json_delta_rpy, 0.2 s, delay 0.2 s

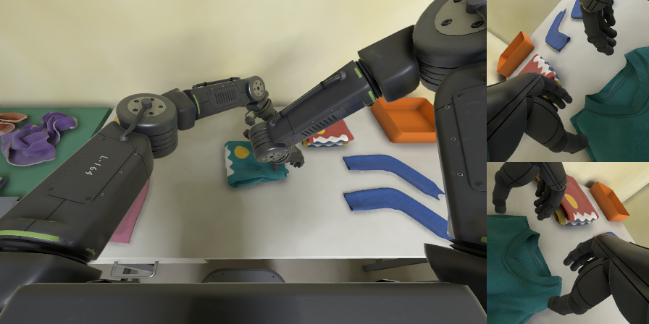R 450 -125 843, 0 0 -100, 55 -83 0, 48, tips 13 9 104, 18 70 105, 3 70 105, -11 71 102, -23 72 91. L 570 -113 833, 0 0 -100, 8 100 0, 48, tips 13 -9 104, 18 -70 105, 3 -70 105, -10 -70 102, -23 -72 92. Base. Head 0 54. Camera 127 -1 1311, 58 0 -81, 0 -100 0

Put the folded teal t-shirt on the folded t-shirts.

{}
